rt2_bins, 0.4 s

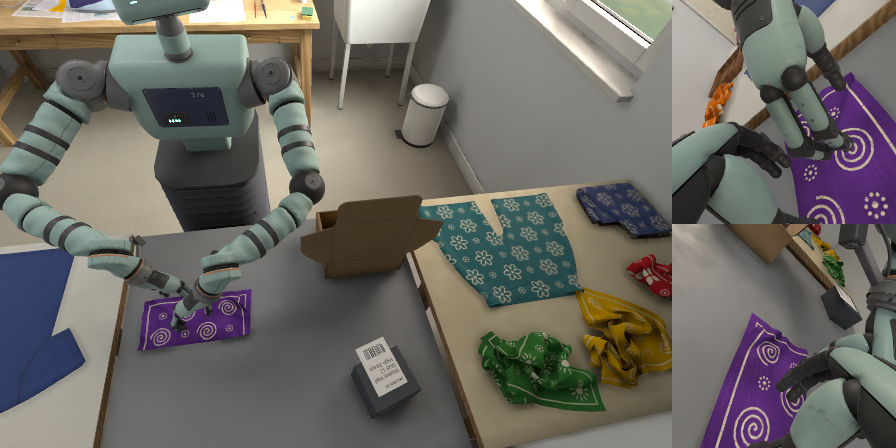R 517 -55 842, 4 0 -100, 35 94 1, 50, tips 13 8 104, 18 71 105, 3 71 105. L 579 -6 842, 4 1 -100, -38 93 -1, 49, tips 12 -9 104, 18 -70 105, 3 -71 105. Base. Camera 947 237 1704, -58 13 -80, 14 99 6

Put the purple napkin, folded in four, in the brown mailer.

0 126 149 120 125 121 174 95 128 128 128 128 128 128 128 128 128 131 121 120 131 121 83 97 128 128 128 128 128 128 128 128 128 128 128 128
